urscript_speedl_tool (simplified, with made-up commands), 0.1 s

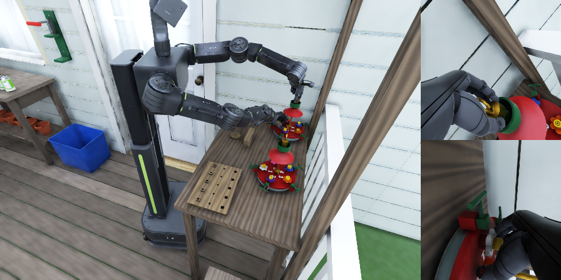R 413 725 1047, 69 70 -17, 30 -6 95, 45, tips 8 12 104, 14 71 105, 3 69 105, -10 70 102, -23 71 92. L 452 547 1030, 0 100 0, -56 0 -83, 22, tips 12 -22 105, 20 -56 106, 6 -56 106, -9 -34 56, -18 -33 50. Base. Camera 774, 0 62 78, 100 0 0

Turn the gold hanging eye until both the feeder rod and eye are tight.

right: speedl(in_tool([0.000, 0.000, 0.000, 0.00, 0.00, 0.00]), a=5)
right: rq_move(111)
right: set_thumb([0.000, 0.000, 0.000])
right: set_index([0.000, 0.000, 0.000])
right: set_middle([0.000, 0.000, 0.000])
right: set_ring([0.000, 0.000, 0.000])
right: set_little([0.000, 0.000, 0.000])
left: speedl(in_tool([0.000, -0.004, 0.007, 0.00, 0.00, -0.10]), a=5)
left: rq_move(238)
left: set_thumb([0.008, -0.042, -0.009])
left: set_index([-0.009, 0.018, 0.001])
left: set_middle([-0.010, 0.021, -0.017])
left: set_ring([0.000, 0.000, -0.020])
left: set_little([0.008, 0.000, -0.020])
set_base([0.000, 0.000, 0.00])
